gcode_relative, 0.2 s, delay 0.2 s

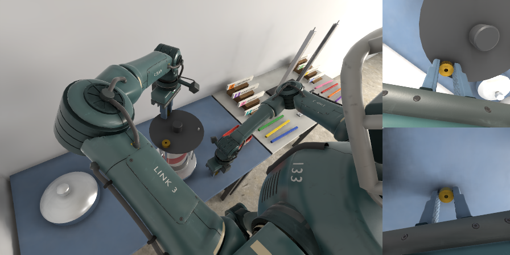R 321 -53 16, 1 0 -100, -1 -100 0, 25. L 518 86 282, 0 0 -100, -52 85 0, 24. Base. Camera 122 315 766, 47 -43 -77, -56 -82 11

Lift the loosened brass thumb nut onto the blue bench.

T1 G91 G1 X0.0 Y0.0 Z0.0 A0.0 B0.0 C0.0 S19.0
T2 G91 G1 X0.0 Y0.0 Z1.6 A-0.2 B0.1 C24.3 S19.6
